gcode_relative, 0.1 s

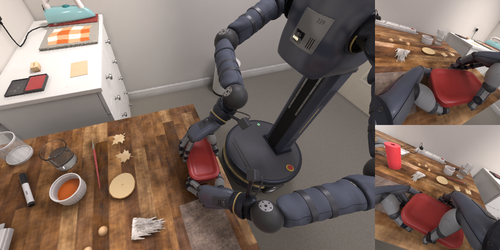R 592 224 62, 9 28 -96, 99 -7 7, 93, tips 18 -10 124, 21 99 126, 4 98 126, -13 97 121, -27 98 105. L 599 279 25, -6 -83 -56, -100 8 0, 71, tips 16 -1 125, 24 -87 125, 7 -86 125, -10 -43 56, -22 -42 51. Camera 717 498 587, -18 -61 -77, -96 29 0

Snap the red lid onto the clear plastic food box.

T1 G91 G1 X-0.3 Y-0.5 Z1.1 A0.0 B0.1 C-0.2 S78.6
T1 M100 (thumb) 0.5 -4.8 0.7
T1 M100 (index) 0.3 3.0 0.0
T1 M100 (middle) -0.2 1.2 0.0
T1 M100 (ring) 0.1 1.3 -0.2
T2 G91 G1 X0.2 Y0.3 Z0.4 A0.0 B0.0 C0.0 S55.9
T2 M100 (thumb) -0.1 2.0 -0.4
T2 M100 (middle) 0.1 -1.3 0.1
